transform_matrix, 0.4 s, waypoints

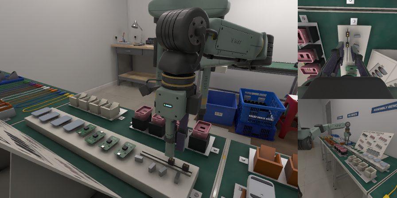R 762 74 62, 0 0 -100, 98 -21 0, 20. Base. Camera 1068 118 309, -87 -29 -39, -32 95 1
matrix: 0.208 0.978 0.001 0.762 0.978 -0.208 0.000 0.074 0.000 0.001 -1.000 0.062; gripper: 0.020
base: 0.000 0.000 0.000

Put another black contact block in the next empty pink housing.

matrix: 0.216 0.976 0.004 0.762 0.976 -0.216 0.001 0.074 0.002 0.003 -1.000 0.035
